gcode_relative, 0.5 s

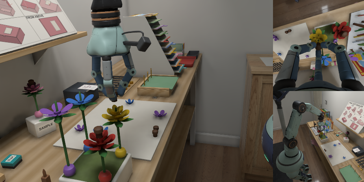R 429 203 1037, 1 0 -100, 69 72 1, 15, tips 0 -16 146, 13 8 146, -14 8 146. Base. Camera 191 677 1236, 34 -87 -36, -94 -33 -7

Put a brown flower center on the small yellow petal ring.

G91 G1 X-4.0 Y1.2 Z-8.3 A-5.3 B-8.8 C0.7 S0.0
